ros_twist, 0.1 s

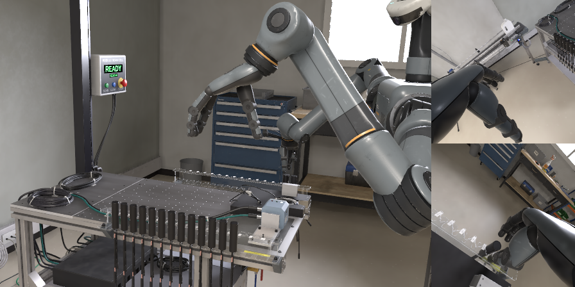R 398 -562 98, -1 1 -100, -9 -100 -1, 34, tips 17 21 124, 26 71 125, 6 70 124, -13 41 59. L 462 393 414, 0 0 -100, -100 0 0, 96, tips 17 13 122, 29 -106 123, 6 -107 125, -18 -107 121. Base. Camera 299 1212 570, 21 -95 -21, -97 -22 3

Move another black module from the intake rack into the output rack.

right_twist: {linear: {x: 0.074, y: 0.204, z: 0.073}, angular: {x: 0.58, y: 0.50, z: 1.05}}
right_gripper: {position: 0.055}
right_thumb: {thumb_x: 0.000, thumb_y: 0.000, thumb_z: 0.000}
right_index: {index_x: 0.000, index_y: 0.000, index_z: 0.000}
right_middle: {middle_x: 0.000, middle_y: 0.000, middle_z: 0.000}
right_ring: {ring_x: 0.001, ring_y: 0.003, ring_z: 0.018}
left_twist: {linear: {x: 0.000, y: 0.000, z: 0.000}, angular: {x: 0.00, y: 0.00, z: 0.00}}
left_gripper: {position: 0.096}
left_thumb: {thumb_x: 0.000, thumb_y: 0.000, thumb_z: 0.000}
left_index: {index_x: 0.000, index_y: 0.000, index_z: 0.000}
left_middle: {middle_x: 0.000, middle_y: 0.000, middle_z: 0.000}
left_ring: {ring_x: 0.000, ring_y: 0.000, ring_z: 0.000}
cmd_vel: {linear: {x: 0.000, y: 0.000}, angular: {z: 0.00}}
